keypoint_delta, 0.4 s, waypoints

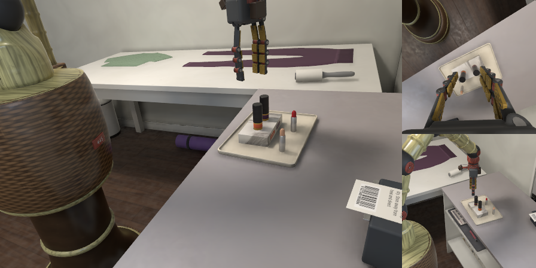R 106 202 735, 1 100 0, 80 -1 60, 60. Camera 384, -6 46 89, 99 12 0

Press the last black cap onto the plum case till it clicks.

R492496500489500495505501506
